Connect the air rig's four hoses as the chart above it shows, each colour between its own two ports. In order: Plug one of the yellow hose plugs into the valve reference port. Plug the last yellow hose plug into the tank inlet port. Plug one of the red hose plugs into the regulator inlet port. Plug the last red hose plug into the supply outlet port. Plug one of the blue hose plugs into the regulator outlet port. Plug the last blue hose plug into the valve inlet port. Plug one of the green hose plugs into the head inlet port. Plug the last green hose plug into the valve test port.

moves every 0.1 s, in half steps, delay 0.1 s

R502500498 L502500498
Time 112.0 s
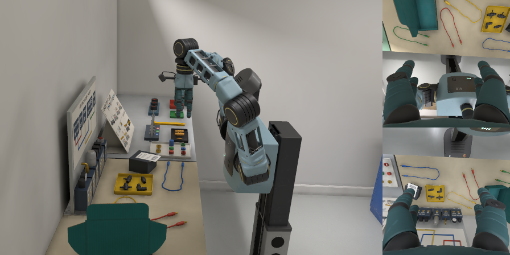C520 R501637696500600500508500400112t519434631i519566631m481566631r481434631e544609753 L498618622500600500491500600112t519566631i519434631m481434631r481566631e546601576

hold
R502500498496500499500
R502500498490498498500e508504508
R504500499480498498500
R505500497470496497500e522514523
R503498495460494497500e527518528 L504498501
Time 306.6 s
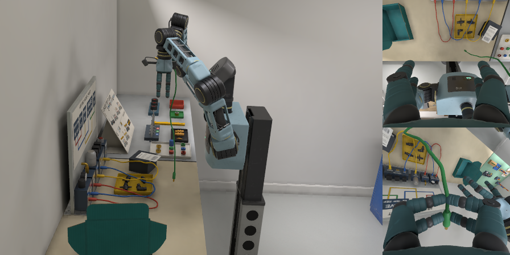C520 R476602720475583450546465418000t519494607i519505607m481512608r481489607e498617792 L478618679500600500497500600112t519566631i519434631m481434631r481566631e523602630

hold
hold
hold
hold
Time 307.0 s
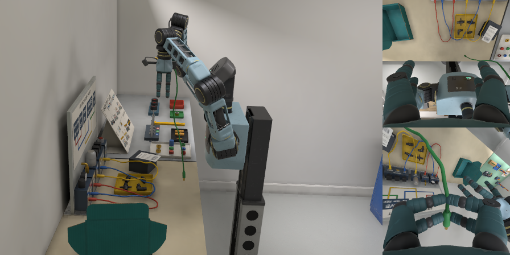C520 R476602720475583450546465418000t519494607i519505607m481512608r481489607e498617792 L478618679500600500497500600112t519566631i519434631m481434631r481566631e523602630

hold
hold
hold
hold
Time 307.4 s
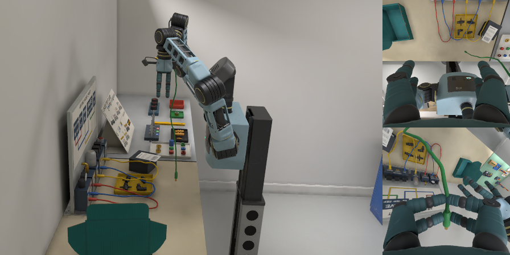C520 R476602720475583450546465418000t519494607i519505607m481512608r481489607e498617792 L478618679500600500497500600112t519566631i519434631m481434631r481566631e523602630

hold
hold
hold
hold
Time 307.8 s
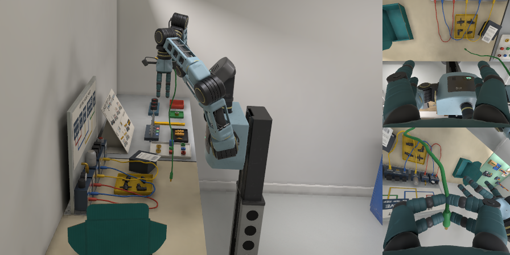C520 R476602720475583450546465418000t519494607i519505607m481512608r481489607e498617792 L478618679500600500497500600112t519566631i519434631m481434631r481566631e523602630

hold
hold
hold
hold
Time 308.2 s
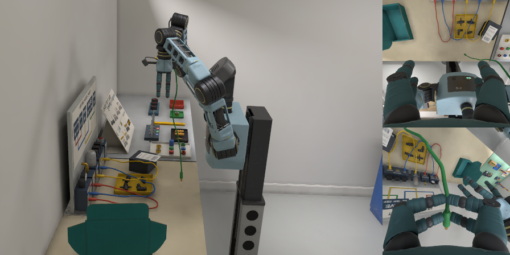C520 R476602720475583450546465418000t519494607i519505607m481512608r481489607e498617792 L478618679500600500497500600112t519566631i519434631m481434631r481566631e523602630

hold
hold
hold
hold
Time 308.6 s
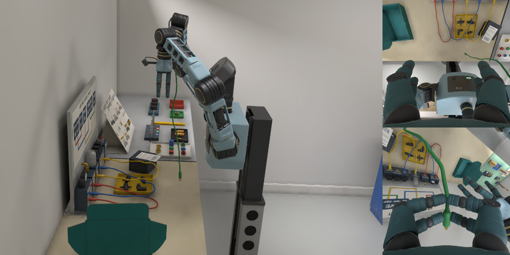C520 R476602720475583450546465418000t519494607i519505607m481512608r481489607e498617792 L478618679500600500497500600112t519566631i519434631m481434631r481566631e523602630

hold
hold
hold
hold
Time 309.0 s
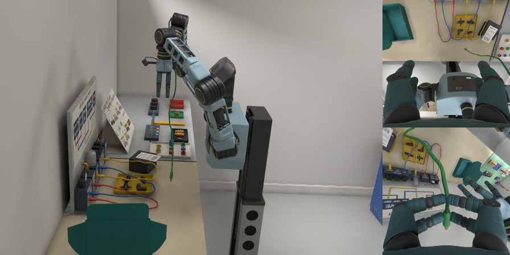C520 R476602720475583450546465418000t519494607i519505607m481512608r481489607e498617792 L478618679500600500497500600112t519566631i519434631m481434631r481566631e523602630

hold
hold
hold
hold
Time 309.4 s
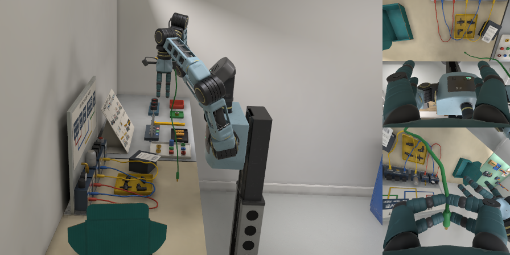C520 R476602720475583450546465418000t519494607i519505607m481512608r481489607e498617792 L478618679500600500497500600112t519566631i519434631m481434631r481566631e523602630

hold
hold
hold
hold
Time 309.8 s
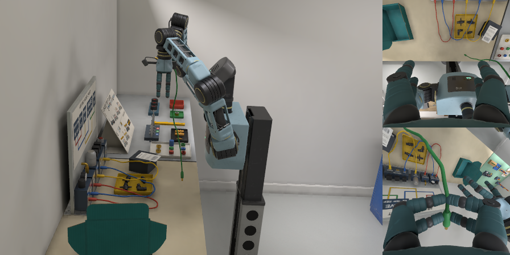C520 R476602720475583450546465418000t519494607i519505607m481512608r481489607e498617792 L478618679500600500497500600112t519566631i519434631m481434631r481566631e523602630

hold
R503514507502502500500
R501532513504502499500
R501556525507504497500
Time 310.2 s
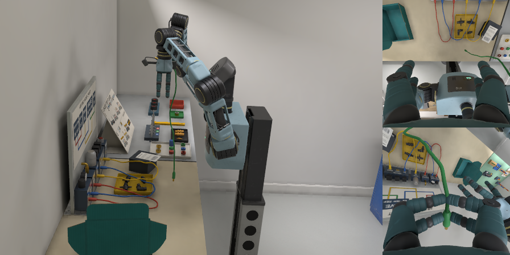C520 R476602720475583450546465418000t519494607i519505607m481512608r481489607e498617792 L478618679500600500497500600112t519566631i519434631m481434631r481566631e523602630

R501574535510506494500
R498596545512508492500
R499614551514510491500e502558566
R498628557517512489500e507562569
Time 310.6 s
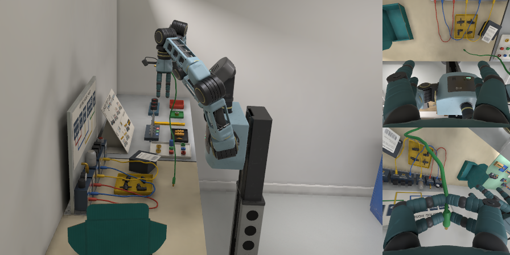C520 R476613725475586455542468415000t519494607i519505607m481512608r481489607e496624800 L478618679500600500497500600112t519566631i519434631m481434631r481566631e523602630

R497634559519514488500e512564568
R493636562521514486500e515564563
R489636561521514486500e518564557
R482634564520512484500e521562552
